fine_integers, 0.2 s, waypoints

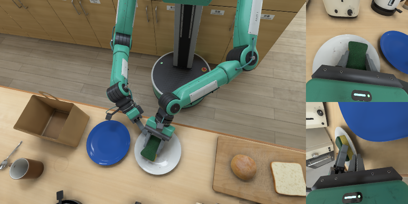R 779 -54 22, 51 61 -60, -38 -47 -80, 4. L 841 -2 32, 75 -20 -62, -26 -97 0, 50. Camera 949 99 771, -38 -18 -91, -25 96 -9
77946,-5412,2247,-21150,7571,-3825,375,84128,-203,3169,27089,-3596,13015,4960

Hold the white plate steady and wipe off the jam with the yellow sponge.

77945,-5455,2225,-21268,7610,-3820,15,82681,303,2950,27085,-3599,12974,4800
